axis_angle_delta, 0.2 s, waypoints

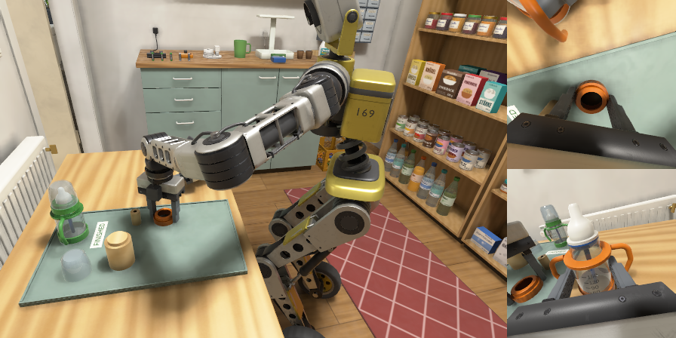R 493 242 772, 66 73 -18, 74 -67 0, 59. L 394 358 744, 0 0 -100, -100 -8 0, 57. Base. Camera -34 924 1279, 26 -83 -49, -94 -33 6

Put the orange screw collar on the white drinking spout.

right position: -0.1 0.0 0.0; gripper: 4.2
left position: 0.3 -0.4 5.9; rotation: 0.03 0.99 0.13 0.2; gripper: 4.0
base: 0.0 0.0 0.0
